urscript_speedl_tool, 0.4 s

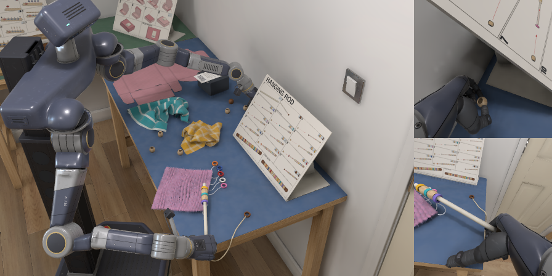R -37 1176 882, -1 90 43, 98 -7 17, 36, tips 60 -13 115, 21 42 62, 5 33 87, -10 37 59, -15 24 69. L 204 1154 1567, 0 100 -2, -98 0 22, 9, tips 18 -30 106, 18 -63 108, 7 -44 66, -9 -41 59, -21 -39 53. Base. Camera 1953, -1 63 78, 100 2 0

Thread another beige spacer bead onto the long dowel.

speedl(in_tool([0.019, 0.001, 0.008, 0.00, 0.00, 0.00]), a=5) # right
rq_move(160) # right
set_thumb([0.000, 0.000, 0.000]) # right
set_index([0.000, 0.000, 0.000]) # right
set_middle([0.000, 0.000, 0.000]) # right
set_ring([0.000, 0.000, 0.000]) # right
set_little([0.000, 0.000, 0.000]) # right
speedl(in_tool([0.013, 0.172, -0.065, -0.19, 0.33, -0.28]), a=5) # left
rq_move(255) # left
set_thumb([0.000, 0.000, 0.000]) # left
set_index([0.000, 0.000, 0.000]) # left
set_middle([0.000, -0.003, -0.001]) # left
set_ring([0.000, 0.000, 0.000]) # left
set_little([0.000, 0.000, 0.000]) # left
set_base([0.000, 0.000, 0.000])
